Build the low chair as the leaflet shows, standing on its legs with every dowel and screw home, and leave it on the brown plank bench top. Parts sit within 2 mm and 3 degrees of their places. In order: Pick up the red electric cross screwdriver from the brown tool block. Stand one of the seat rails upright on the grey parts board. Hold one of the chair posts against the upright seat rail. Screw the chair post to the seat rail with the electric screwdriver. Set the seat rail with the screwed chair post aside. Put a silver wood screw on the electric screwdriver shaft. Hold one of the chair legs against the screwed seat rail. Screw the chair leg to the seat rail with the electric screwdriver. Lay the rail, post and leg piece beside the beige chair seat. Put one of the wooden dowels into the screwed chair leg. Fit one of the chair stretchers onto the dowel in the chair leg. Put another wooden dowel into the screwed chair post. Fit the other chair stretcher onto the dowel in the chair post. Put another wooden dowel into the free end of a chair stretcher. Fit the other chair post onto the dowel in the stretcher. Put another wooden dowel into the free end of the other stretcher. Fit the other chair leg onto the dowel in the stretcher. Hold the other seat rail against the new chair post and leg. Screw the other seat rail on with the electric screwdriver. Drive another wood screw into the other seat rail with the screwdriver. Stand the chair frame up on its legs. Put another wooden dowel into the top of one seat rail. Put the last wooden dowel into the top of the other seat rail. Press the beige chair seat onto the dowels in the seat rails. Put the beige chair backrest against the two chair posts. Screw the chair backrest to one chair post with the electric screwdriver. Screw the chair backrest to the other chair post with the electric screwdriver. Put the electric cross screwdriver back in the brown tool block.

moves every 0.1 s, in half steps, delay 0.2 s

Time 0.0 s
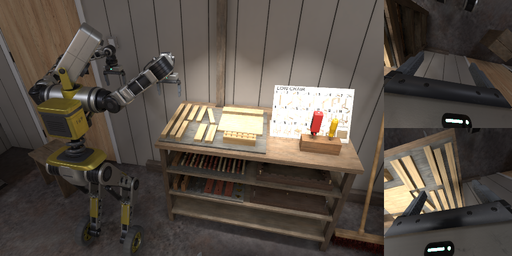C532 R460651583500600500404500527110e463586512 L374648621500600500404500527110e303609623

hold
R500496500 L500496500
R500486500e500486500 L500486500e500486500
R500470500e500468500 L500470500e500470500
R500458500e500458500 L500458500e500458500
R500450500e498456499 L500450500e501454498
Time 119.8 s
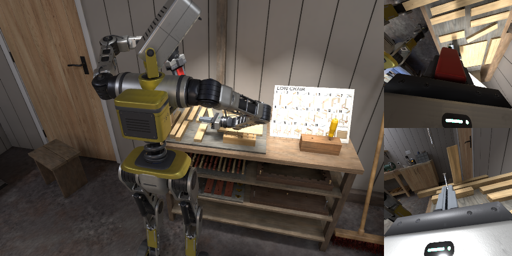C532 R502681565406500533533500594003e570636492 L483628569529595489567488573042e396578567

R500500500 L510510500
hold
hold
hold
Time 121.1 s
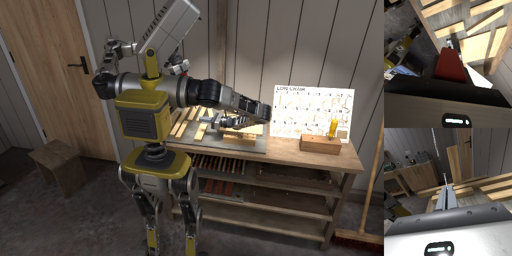C532 R502681565406500533533500594003e570636492 L487633570533594487569485571042e398580568

L503516503500500497500
L503520503
L503520503
L504516498
L504512498
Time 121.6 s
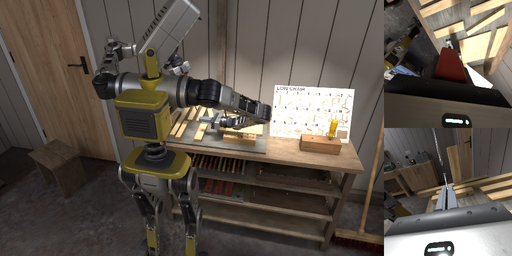C532 R502681565406500533533500594003e570636492 L488637570534593487569485571042e398583568

L503508500
L503506500
L501504498
L501504498
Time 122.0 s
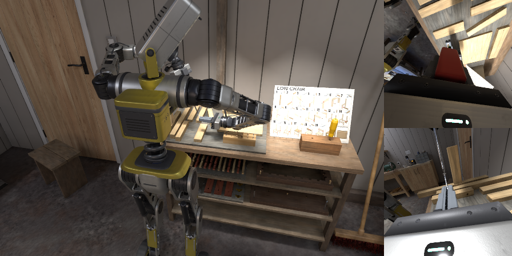C532 R502681565406500533533500594003e570636492 L489639570534593487569485571042e399584569

L501504498
hold
hold
hold
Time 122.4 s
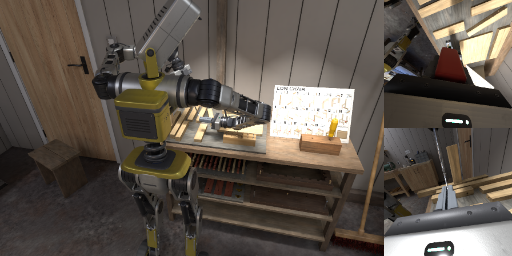C532 R503682565406501533533500594003e570636492 L489640570534593487569485571042e399584569

hold
hold
hold
hold
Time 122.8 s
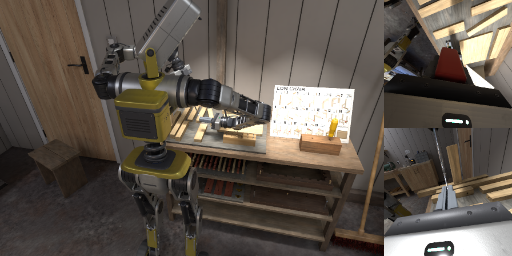C532 R503682565406501533533500594003e570636492 L489640570534593487569485571042e399584569

hold
hold
hold
hold
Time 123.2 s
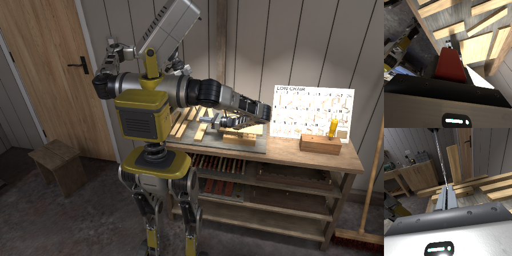C532 R502681565406501533533500594003e570636492 L489640570534593487569485571042e399584569

hold
L500498500
R498498499502500501522 L499494502
hold
hold
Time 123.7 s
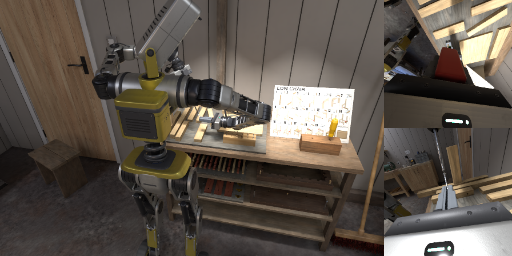C532 R502681565406500534534500594014e570636492 L489640570534593487569485571042e399584569

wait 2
R500502500
hold
L497490500
L494480501
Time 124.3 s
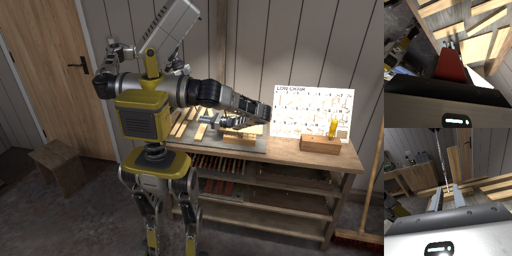C532 R502681565406500533533500594024e570637492 L489639570534593487569485571042e399584569

L490470502
L486462504
L486460504
L489462504
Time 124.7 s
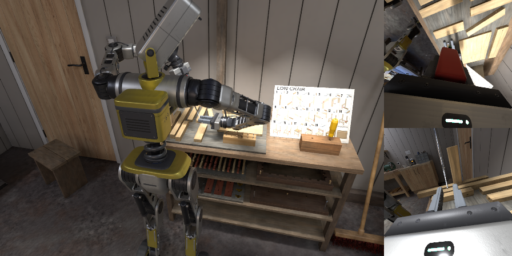C532 R502681565406500533533500594024e570637492 L487635570534593487569485571042e397581568

L492478504
hold
L500498500
hold
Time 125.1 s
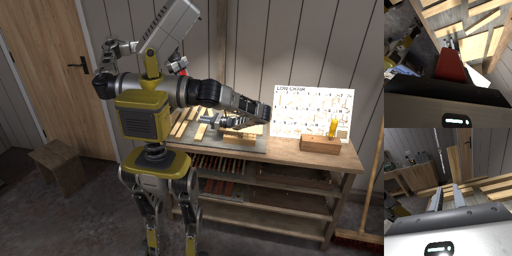C532 R502681565406500533533500594024e570637492 L485629571534593487569485571042e395579567

hold
L486494504504498498500
L471488510510496498500
L450480521522488495500
R498500499500498500500 L429474530535480495500
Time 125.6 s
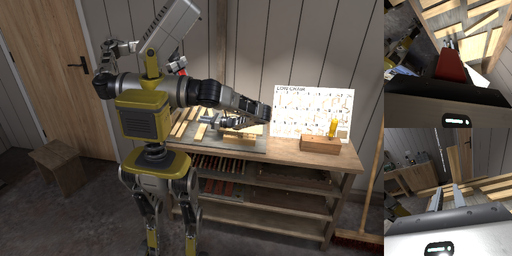C532 R502681565406500533533500594024e570637492 L482628572535593491568481571042e392579567

R486498491503494497500 L413468535542476496500
R475496483509486492500 L404464538543474501500e414472453
R474492471522470479500 L400464537533474507500e423480452
R478488464532454467500 L397466535524478509500e431492454
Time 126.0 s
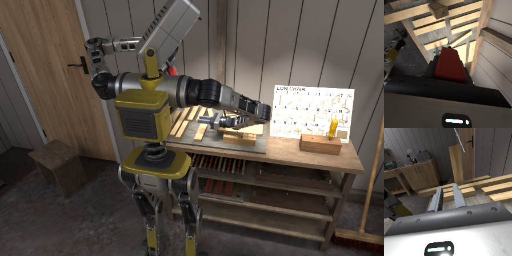C532 R499681563404502528528496596024e570636493 L464621580536590525554458573042e373573558

R480492461534446458500 L395468533510486510500e434506457
R481500464534444452500 L396470529496492512500e440512459
R480508468533444450500 L397472525484500510500e448520463
R479516472532448448513 L397472522474510507500e455520466
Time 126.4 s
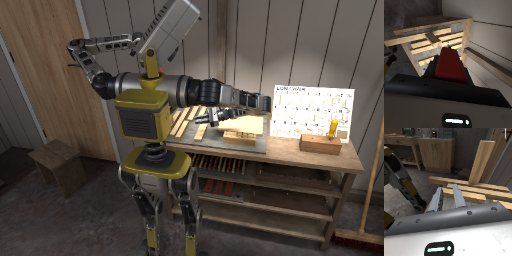C532 R495680555404528494485469594024e571626502 L442615587526589537549455575042e358574549

R475522477531452446500 L400472519463518501500
R474526484531456446505e471438561 L402472516457526496500
R472530490533458444500e456434570 L412474513459530490500
R468534495535460444500e438430576 L424476511466528488500
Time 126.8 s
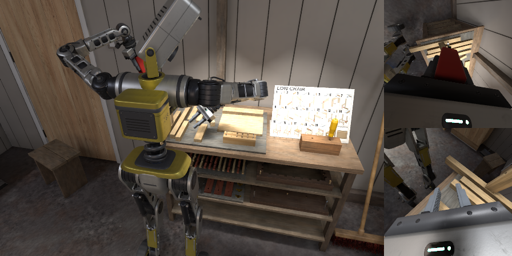C532 R489684550430567474439465571042e567613514 L419609591528596509559475577042e350578543

R462538500537462442500 L444480509476520491500
R458540507540464442500 L465484505488512496500
R453538511539468446500e368458570 L483492502
R449534512535474454500e370486552
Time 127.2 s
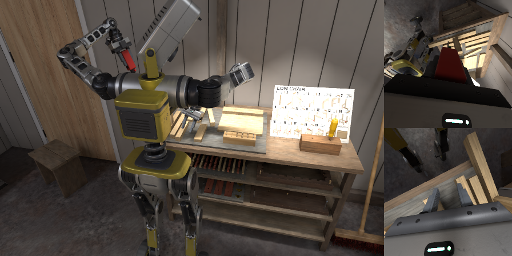C532 R481693550474595483410483541042e547599532 L406605593534593487569485571042e351579544

R452524508525482469500e399504532
R463514501513492484500e439506515
R480508496
hold
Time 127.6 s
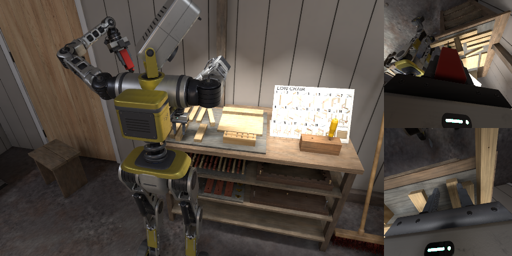C532 R471698551500600499403500526042e526598540 L406605593534593487569485571042e351579544

R500500500502500501500
hold
hold
hold
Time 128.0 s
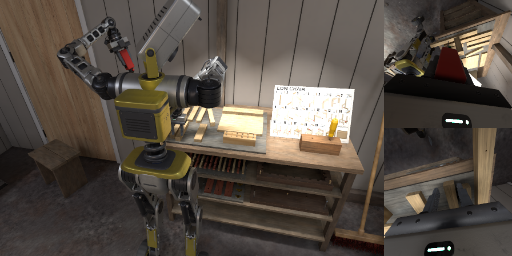C532 R470699551500600500403500526042e525598540 L406605593534593487569485571042e351579544

R499512502
R499526504 L500498500
R499536504e498538499
R499536502e507548495
R500530500
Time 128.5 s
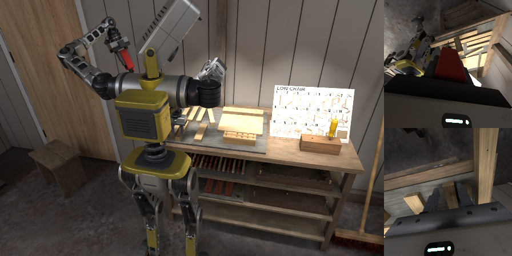C532 R470703552500600500403500526042e524602540 L406605593534593487569485571042e351579544

R500522500
R500512500
hold
hold
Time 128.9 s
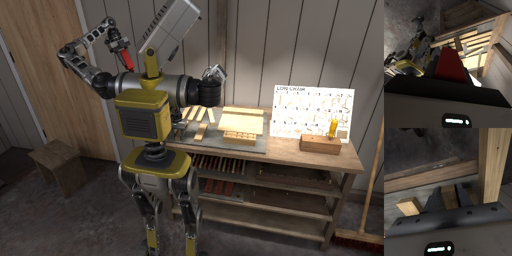C532 R470709552500600500403500526042e524608539 L406605593534593487569485571042e351579544

R500500500500500500460
R500500500500500500460
R500500500500500500471
hold
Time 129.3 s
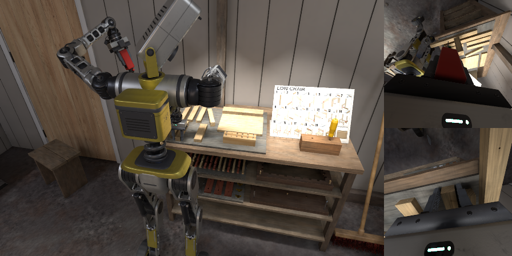C532 R470709552500600500403500526029e524608539 L406605593534593487569485571042e351579544

hold
hold
R505500497
R511498496e519510495
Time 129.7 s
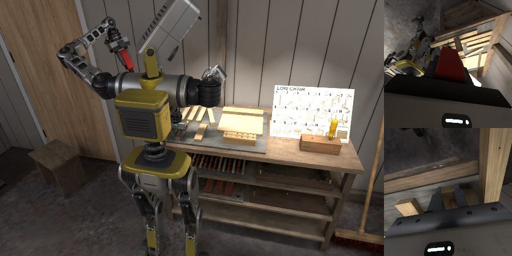C532 R470709552500600500403500526029e524608539 L406605593534593487569485571042e351579544

R515498497e522510495
R514500496e519508495
R507500498e514506496
R503500500500500500512e504502498
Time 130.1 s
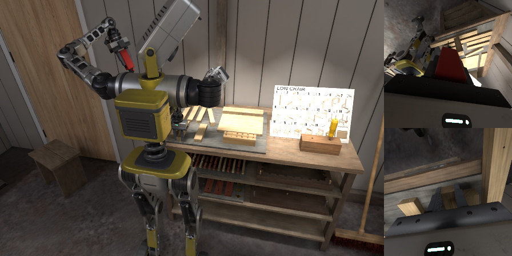C532 R472709552500600500403500526029e528610538 L406605593534593487569485571042e351579544

hold
hold
hold
hold
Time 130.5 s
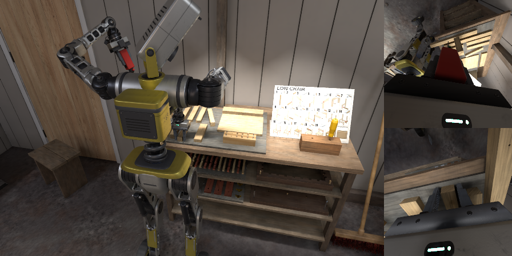C532 R473709551500600500403500526041e529610538 L406605593534593487569485571042e351579544

R501496506
R503494515
R509496533
R515498548
R515500554
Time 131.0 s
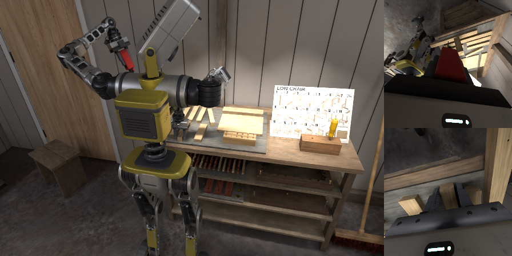C532 R474708555500600500403500526041e529610538 L406605593534593487569485571042e351579544

R515500558
R515500561
R516500559
R513500547
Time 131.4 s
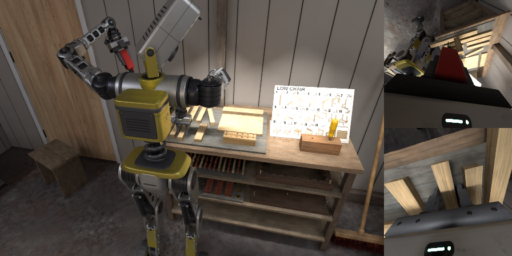C532 R477708568500600500403500526041e528612538 L406605593534593487569485571042e351579544

R511500537
R506500521
hold
hold
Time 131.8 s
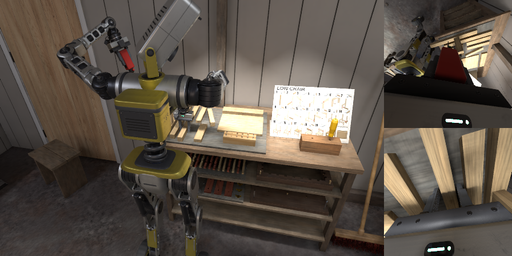C532 R480708576500600500403500526041e527614538 L406605593534593487569485571042e351579544

hold
hold
R499502502500498500500
R497504500500498500460
R497504497
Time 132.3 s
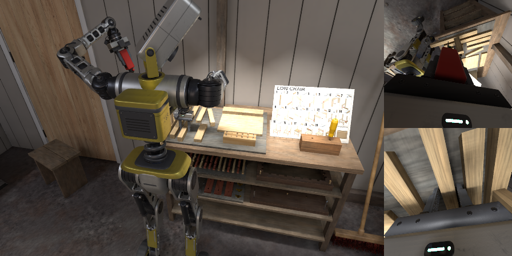C532 R480708576500600500403500525041e527614538 L406605593534593487569485571042e351579544

hold
hold
hold
hold
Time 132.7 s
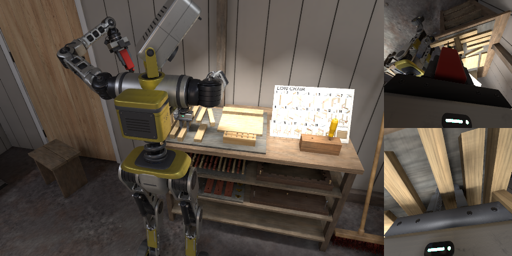C532 R479708576500600500403500525029e526614538 L406605593534593487569485571042e351579544

R500486500
R500468500
R500446500499502502500
R501434498496508502500
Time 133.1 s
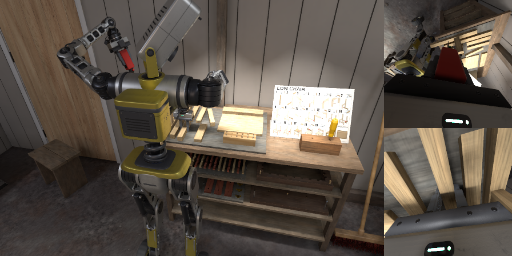C532 R479705576500600500403500525029e527612538 L406605593534593487569485571042e351579544

R501422498487528507500
R498416496476548514500
R497422497468560518500
R495430503462566518500
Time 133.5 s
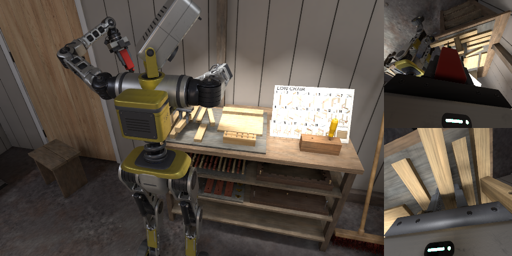C532 R479687576491599488413498550029e533604538 L406605593534593487569485571042e351579544

R491436508459568518500
R488440511456566519500
R487444513455564520500
R485448516454564519500
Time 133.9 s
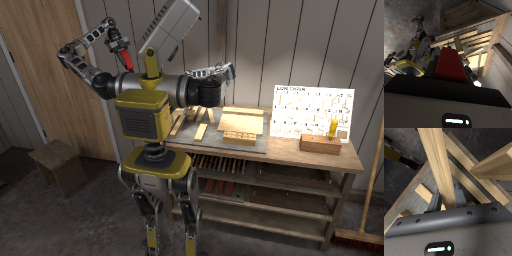C532 R477674577469590471443507582029e535604537 L406605593534593487569485571042e351579544

R484450520452562518500
R481452523451560519500
R482454529451560522500
R482458532450560524500 L503498500
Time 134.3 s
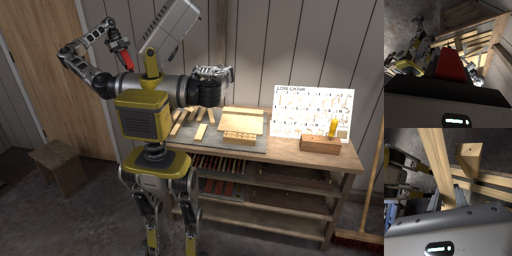C532 R474663582440571462484535592029e534608537 L406605593534593487569485571042e351579544

R481460533448558522500 L516496500
R482464535447556524500e507522495 L534494499499496502500
R483468537447554527500e512522492 L564490498501488508500
R484472541446554528500 L588486497503478515500
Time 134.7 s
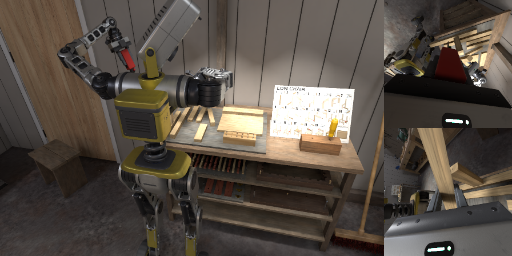C532 R469654589415544472512569571029e534613536 L409604593533593487568485571042e352578545

R484478541445552530500 L601484497501468521500
R486486543445550533500 L603486496501460524500e577446535
R487500541445546533500 L605486498503458528500e593440532
R490512538450542529500 L605484495501460527500e605444529
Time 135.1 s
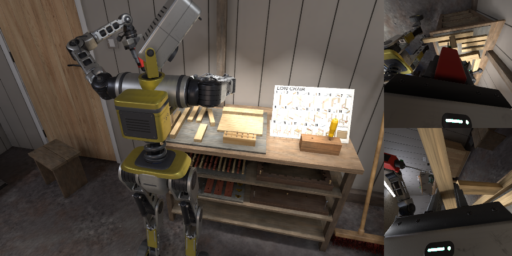C532 R466649598401515497514594530029e538621533 L430602593520598494552494585042e366569552

R493522528465530521500 L602486495502464523500e609454522
R496526515481516513500 L593486496502472517500
R496518505 L569488497501484508500
L544492497500494503500
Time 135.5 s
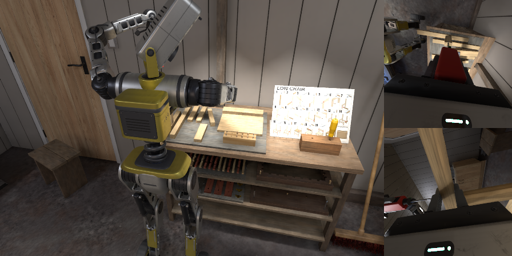C532 R465653605401500517500600500029e537629530 L453599592503600499528500596042e390559558

L517496498502498501500
hold
L500498500
hold
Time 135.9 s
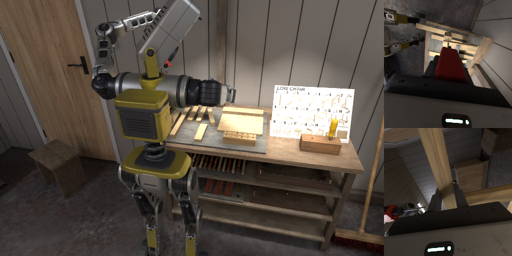C532 R464654605402500518500600500029e536629530 L459598592501600500525500597042e396558558

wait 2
R494498501
R486500501
R480500502
R477502502
